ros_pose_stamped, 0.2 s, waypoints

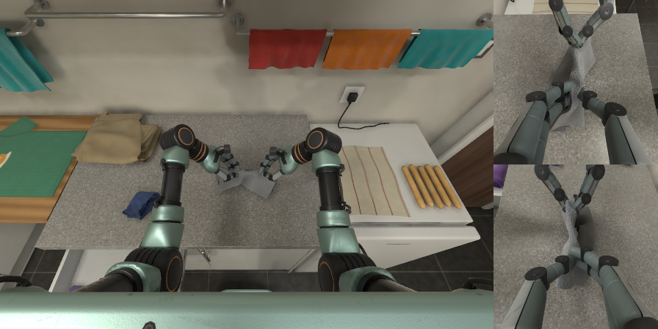R 524 -61 275, 13 60 -79, 99 0 16, 0, tips 0 -7 146, 12 -2 146, -12 8 148. L 520 41 274, 7 -61 -79, -100 -1 -7, 0, tips 0 8 147, 12 -8 148, -12 -7 148. Base. Head 0 56. Camera 125 0 911, 56 0 -83, 0 -100 0
right_pose: {position: {x: 0.5241, y: -0.0607, z: 0.2749}, orientation: {x: -0.651, y: -0.685, z: -0.278, w: 0.170}}
right_gripper: {position: 0.0000}
right_thumb: {thumb_x: 0.0000, thumb_y: -0.0067, thumb_z: 0.1460}
right_index: {index_x: 0.0115, index_y: -0.0022, index_z: 0.1456}
right_middle: {middle_x: -0.0115, middle_y: 0.0076, middle_z: 0.1479}
left_pose: {position: {x: 0.5199, y: 0.0414, z: 0.2738}, orientation: {x: 0.665, y: -0.674, z: 0.252, w: 0.200}}
left_gripper: {position: 0.0000}
left_thumb: {thumb_x: 0.0000, thumb_y: 0.0077, thumb_z: 0.1467}
left_index: {index_x: 0.0115, index_y: -0.0079, index_z: 0.1479}
left_middle: {middle_x: -0.0115, middle_y: -0.0065, middle_z: 0.1481}
base: {forward: 0.0000, left: 0.0000, turn_left: 0.000}
head: {pan: 0.000, tilt: 0.980}

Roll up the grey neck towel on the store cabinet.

right_pose: {position: {x: 0.5144, y: -0.0592, z: 0.2718}, orientation: {x: -0.651, y: -0.684, z: -0.279, w: 0.176}}
right_thumb: {thumb_x: 0.0000, thumb_y: 0.0111, thumb_z: 0.1372}
right_index: {index_x: 0.0115, index_y: -0.0119, index_z: 0.1408}
right_middle: {middle_x: -0.0115, middle_y: -0.0083, middle_z: 0.1410}
left_pose: {position: {x: 0.5115, y: 0.0455, z: 0.2739}, orientation: {x: 0.658, y: -0.678, z: 0.264, w: 0.194}}
left_thumb: {thumb_x: 0.0000, thumb_y: -0.0124, thumb_z: 0.1364}
left_index: {index_x: 0.0115, index_y: 0.0079, index_z: 0.1404}
left_middle: {middle_x: -0.0115, middle_y: 0.0092, middle_z: 0.1404}
base: {forward: 0.0001, left: 0.0001, turn_left: 0.000}
